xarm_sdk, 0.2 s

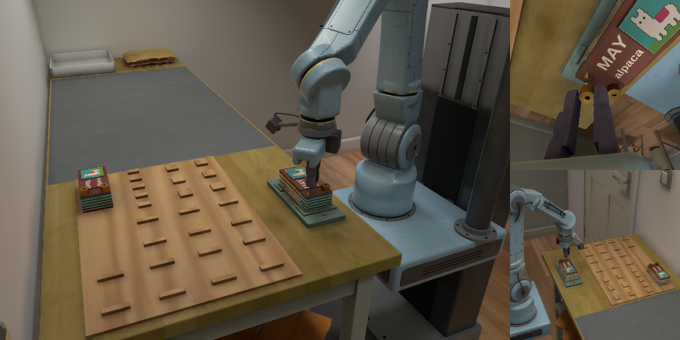R 335 118 865, 1 0 -100, -71 -71 -1, 15. Camera 714 749 1247, -34 -83 -45, -92 38 -1
arm.set_servo_cartesian([334.8, 118.0, 864.5, -179.6, -0.1, -44.9])
arm.set_gripper_position(180)

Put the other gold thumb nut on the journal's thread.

arm.set_servo_cartesian([336.4, 116.8, 863.0, -179.6, -0.1, -44.9])
arm.set_gripper_position(0)
